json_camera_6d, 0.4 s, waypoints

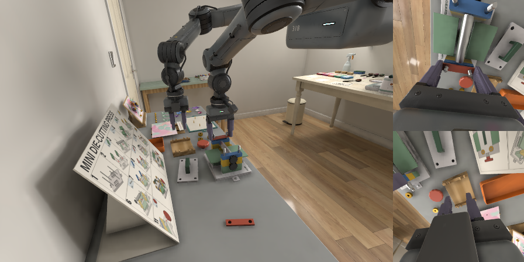R -74 -22 782, 7 90 42, -100 8 1, 36. L 96 15 739, 8 90 43, -97 17 -18, 73. Base. Camera 439, -7 -90 -42
{"right": {"position": [-0.074, -0.022, 0.782], "rotation": [0.022, 0.422, -0.906, -0.997, 0.076, 0.011], "gripper": 0.036}, "left": {"position": [0.096, 0.015, 0.739], "rotation": [0.230, 0.399, -0.888, -0.970, 0.165, -0.177], "gripper": 0.073}, "base": [0.000, 0.000, 0.000]}

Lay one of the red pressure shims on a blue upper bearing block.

{"right": {"position": [-0.074, -0.022, 0.783], "rotation": [0.027, 0.423, -0.906, -0.997, 0.073, 0.005], "gripper": 0.036}, "left": {"position": [0.096, 0.022, 0.743], "rotation": [0.220, 0.402, -0.889, -0.973, 0.152, -0.172], "gripper": 0.062}, "base": [0.001, 0.000, 0.000]}
